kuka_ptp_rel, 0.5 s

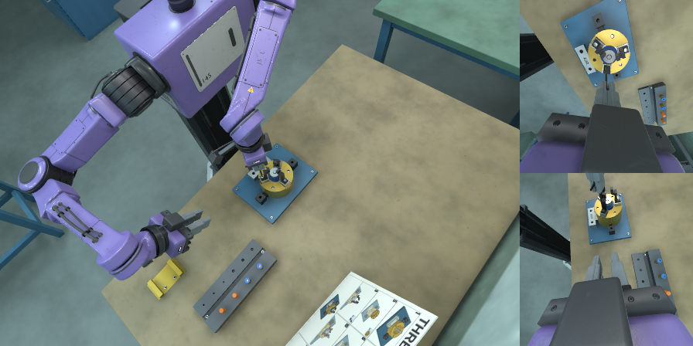R joints 135 104 50 111 -19 -107 -43, 383 -353 192, 0 71 -71, 100 0 0, 20. L joints 132 -17 59 82 -16 -74 152, 387 -149 174, 0 0 -100, 85 -52 0, 3. Torso joints 789. Base. Camera 715 -342 898, -38 22 -90, 74 66 -15

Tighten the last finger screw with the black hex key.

R: PTP_REL {A1 -0.01, A2 0.01, A3 -0.03, A4 0.03, A5 -0.06, A6 0.06, A7 -0.03}
L: PTP_REL {A1 -5.90, A2 3.06, A3 5.07, A4 0.13, A5 -7.92, A6 -4.51, A7 -23.03}
L: GRIP(0.3)
